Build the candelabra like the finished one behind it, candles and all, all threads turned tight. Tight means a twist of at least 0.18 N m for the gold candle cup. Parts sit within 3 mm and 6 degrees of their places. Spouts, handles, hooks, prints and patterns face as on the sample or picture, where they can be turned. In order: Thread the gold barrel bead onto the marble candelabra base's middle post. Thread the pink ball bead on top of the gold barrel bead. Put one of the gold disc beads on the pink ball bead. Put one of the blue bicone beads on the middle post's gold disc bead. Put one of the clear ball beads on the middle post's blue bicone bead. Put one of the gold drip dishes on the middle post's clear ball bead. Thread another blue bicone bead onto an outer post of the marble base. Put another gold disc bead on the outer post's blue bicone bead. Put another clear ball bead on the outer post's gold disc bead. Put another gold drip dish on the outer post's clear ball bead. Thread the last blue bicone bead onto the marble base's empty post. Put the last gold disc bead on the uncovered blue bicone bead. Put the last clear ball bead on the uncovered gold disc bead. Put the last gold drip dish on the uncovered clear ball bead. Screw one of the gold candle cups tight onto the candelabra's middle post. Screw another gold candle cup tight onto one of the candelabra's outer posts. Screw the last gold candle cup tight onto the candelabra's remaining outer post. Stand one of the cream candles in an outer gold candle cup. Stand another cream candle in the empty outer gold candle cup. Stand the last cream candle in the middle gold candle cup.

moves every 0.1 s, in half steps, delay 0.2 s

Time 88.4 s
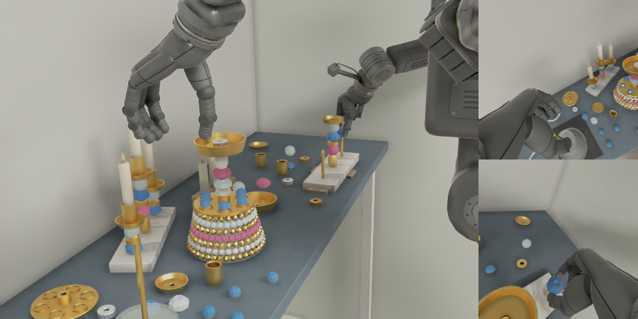C519 R561607618480598497487500599017t515524624i515567625m507545563r490542556l478542551e650545607 L474546420508598518591500458047t515484624i521422626m504422625r488422622l473420609e556498358

R498548501
R499528498
R498510501
R498500501
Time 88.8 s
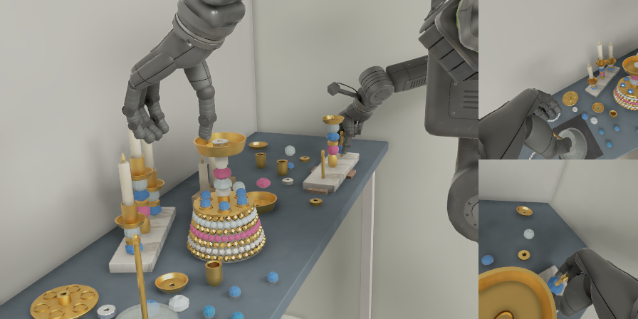C519 R561619618481598497487500599017t515524624i515567625m507545563r490542556l478542551e650555603 L474546420508598518591500458047t515484624i521422626m504422625r488422622l473420609e556498358

hold
hold
hold
R498500501500498500500t500506499i501493498
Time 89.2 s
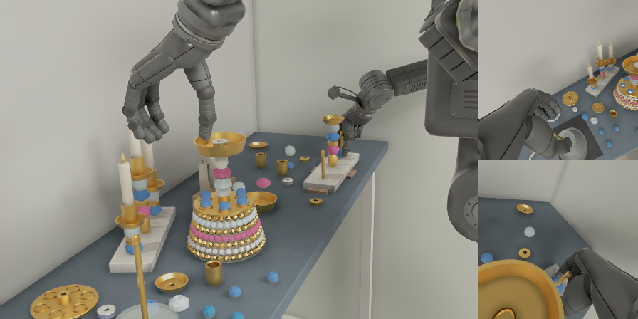C519 R561620618480598497487500599017t514524624i515567625m507545563r490542556l478542551e650556602 L474546420508598518591500458047t515484624i521422626m504422625r488422622l473420609e556498358

Rt500501500i500499500
R498500501500498500500t500499500i500501500
R498496501t500499500i500502500
R498474501t500498500i500502500e500474513
R498450501500502500500t500497500i500502500e499456521
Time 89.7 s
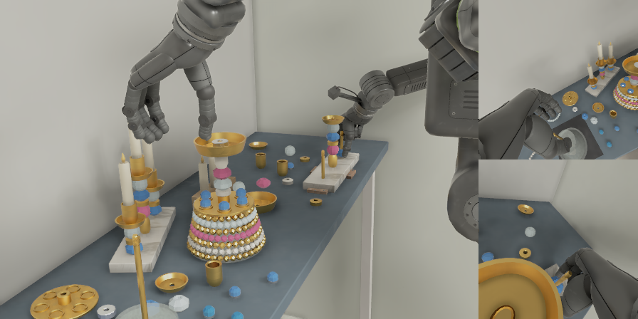C519 R561620618480598497486500599020t514522624i515569625m507545563r490542556l478542551e651555602 L474546420508598518591500458047t515484624i521422626m504422625r488422622l473420609e556498358

R501434502t500492500i500509500m500499504r500500503l500498503
R501430502t500489500i500513500m500500506r500499504
R488438501500496500500t501493500m500500506r500498507l501498506
R472454504499490498500t501496500m499500506l501500504e485468517
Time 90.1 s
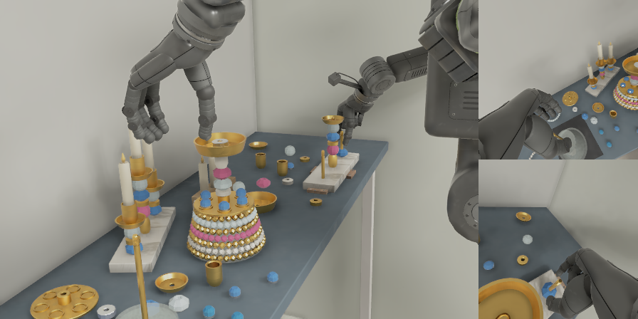C519 R561610618480598498486500599028t514517624i515575626m507544565r490542558l478541552e650548606 L474546420508598518591500458047t515484624i521422626m504422625r488422622l473420609e556498358

R457470510499478498500m499499505r500500504l501500502e479476516
R448482518500470500500r500500502l500500502e483484513
R450496521500464500500m500500502r500500502e491496507
R457504523500462500500r500500502l500500502
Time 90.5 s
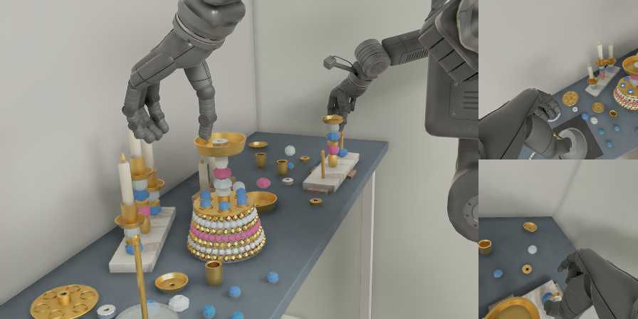C519 R555601619481598495476500597037t515511624i515583625m506543573r490540564l479540557e648539609 L474546420508598518591500458047t515484624i521422626m504422625r488422622l473420609e556498358

R463512521498462501500
R466516519498462501500
R471518518500464500500l500499501
R472520516500464500500
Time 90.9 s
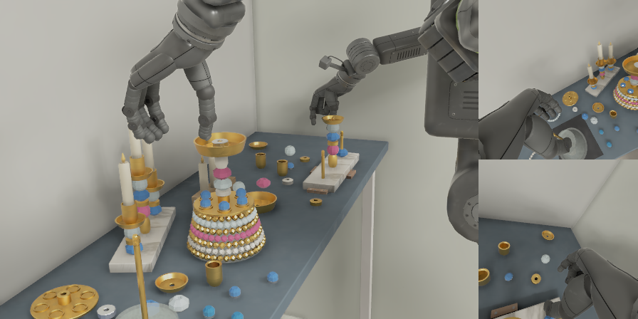C519 R547602624483598490451501587038t515510624i515583625m506543574r490540566l478540559e645540610 L474546420508598518591500458047t515484624i521422626m504422625r488422622l473420609e556498358

R473522514500462500500
R476524511501462502500
R477526510501462502500
R479526506500462500500
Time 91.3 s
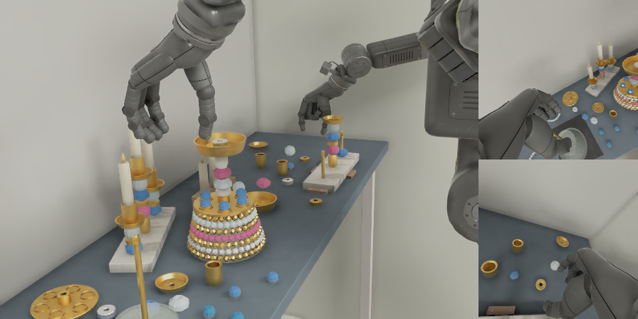C519 R542607626486598485429501571038t515510624i515583625m506543574r490540566l478539560e643544610 L474546420508598518591500458047t515484624i521422626m504422625r488422622l473420609e556498358

R482526503500462500500
R486526501500462500500
R488524501500462500500
R492522499500462500500
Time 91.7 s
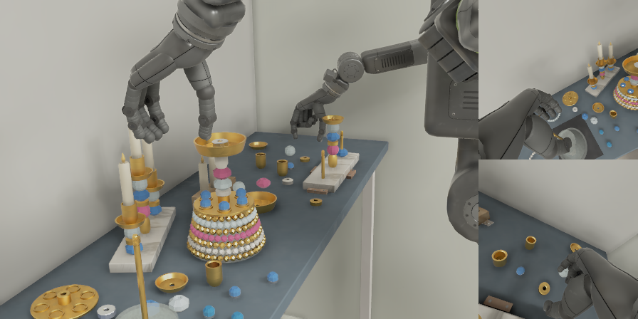C519 R538612627490598482413500549038t515510624i515583625m506543574r490540566l478539560e640548610 L474546420508598518591500458047t515484624i521422626m504422625r488422622l473420609e556498358

R493524498501464502500
R495524496501466502500
R495524496502472499500
R496520495502480499500
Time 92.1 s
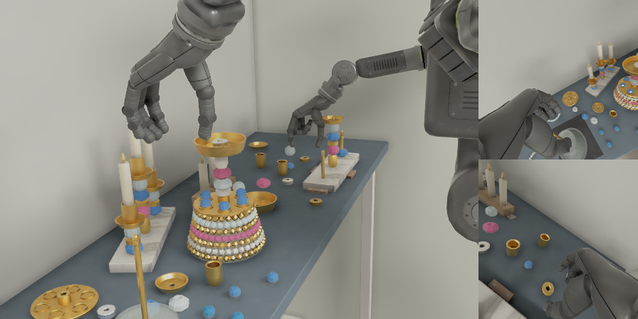C519 R536617627495598480403500525038t515510624i515583625m506543574r490540566l478539560e636553610 L474546420508598518591500458047t515484624i521422626m504422625r488422622l473420609e556498358

R498512497500490500500
hold
hold
hold
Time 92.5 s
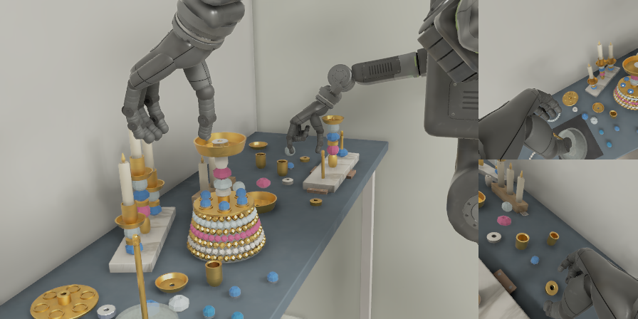C519 R536621626497598480401500513038t515510624i515583625m506543574r490540566l478539560e633557609 L473546420508598518591500458047t515484624i521422626m504422625r488422622l473420609e556498358

R500514503t500506500i501495500
R500526503t500512500i501489500
R498530501t500512500i500488500
R498522501t500510500i500488500
Rt500509500i500495500
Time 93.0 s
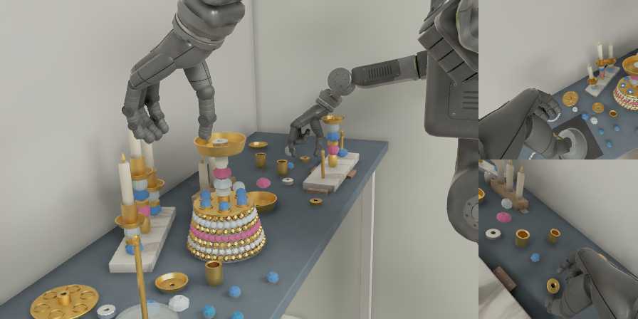C519 R536624626497598480401500513026t515518624i515575626m506543574r490540566l478539560e632559608 L474546420508598518591500458047t515484624i521422626m504422625r488422622l473420609e556498358

R499502498500502500500t500507500i500494500
Rt500502500
R500502500500502500500t500499500i500498500
R498502501t501504499i501494498m500500499r500500499l501500499
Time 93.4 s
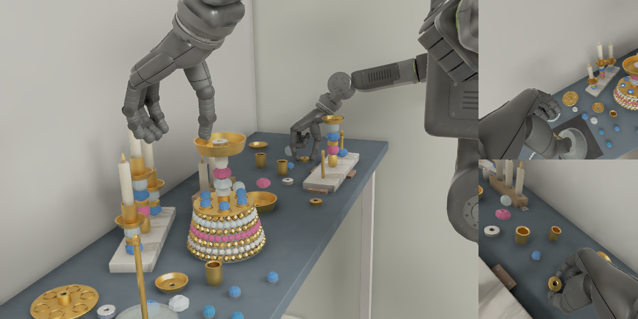C519 R536626626497598480401500514013t515527624i515568626m506543574r490540566l478539560e631560608 L474546420508598518591500458047t515484624i521422626m504422625r488422622l473420609e556498358

R498502501500502500500t501511497i502489496m500500497r500500497l501500497
Rt501514496i502486496
R498500501500502500500t501514496i501488497m500500497r500500497l501500497
R498500501m500500497r500500497l501501497
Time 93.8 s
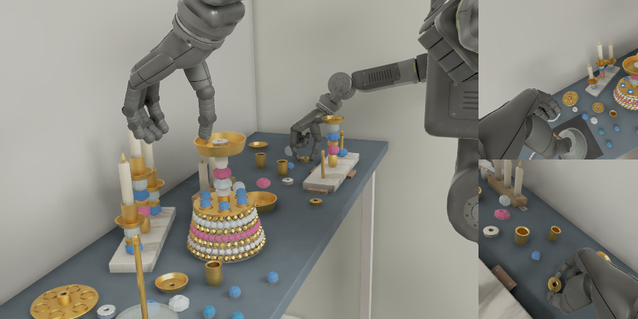C519 R536626626497598480401500515012t515527624i516565625m506544572r490540564l479539558e632560608 L474546420508598518591500458047t515484624i521422626m504422625r488422622l473420609e556498358

Rm500500497r500500497
Rm500500497r500500497l500500498
Ri502487496m500500497r500500497l500500498
R498496501
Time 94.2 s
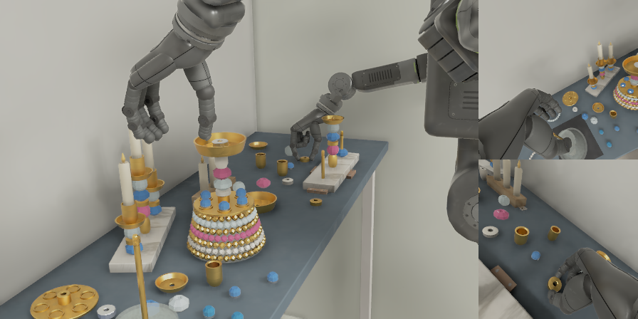C519 R536626626497598480401500516011t515528624i515566625m506544568r490540561l479540555e632560608 L474546420508598518591500458047t515484624i521422626m504422625r488422622l473420609e556498358

R500478500m500500497r500501498l500501498
R503452498500498500500t501510497i502489497m500500497
R518428497500490500500t500506499i500494499m500501498r499501498l500501499
R534414491500484500500t500505499i500495499r499501499l500501500
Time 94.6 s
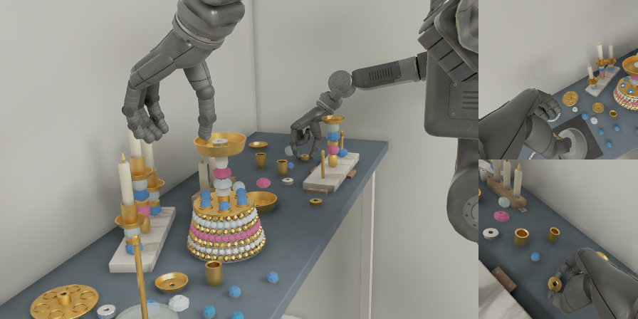C519 R536624626496598480401500516011t515528624i515565625m506544565r490541558l479540552e632559608 L473546420508598518591500458047t515484624i521422626m504422625r488422622l473420609e556498358

R548410490500486500500t500506499r499502500
R556416487500490500500t500507498i501492498
R560436486499492498500t501509498i502491498r500501499
R556458484499494498500t501510498i502490497l500500499e508328507
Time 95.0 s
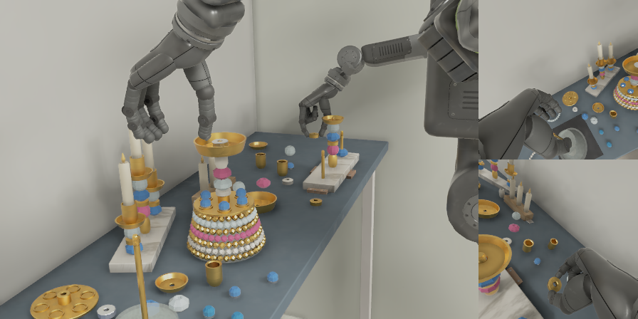C519 R544606625498598481400499507013t515527624i515566625m506545563r490542557l478541552e640546611 L474546420508598518591500458047t515484624i521422626m504422625r488422622l473420609e556498358

R547488489t501512497i502488496e493378501
R539508498t501510498i501490497m500501499e501436494
R524514499t501509498i501492498l500501500
Rt501505499i500496499
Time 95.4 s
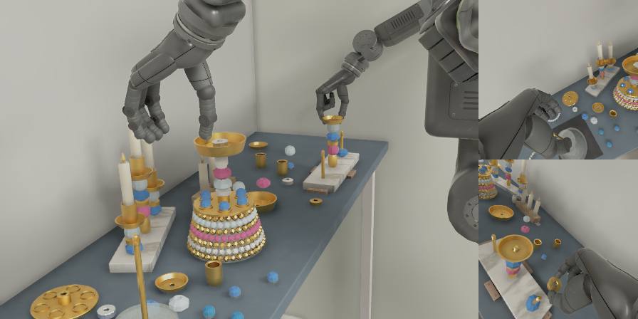C519 R555600622499598481400500504012t515528624i516565625m506545563r490543556l478541551e643515613 L474546420508598518591500458047t515484624i521422626m504422625r488422622l473420609e556498358

Rm500499501r500500501l501500501
Rm500499502
R499500498l501499501
R509502488
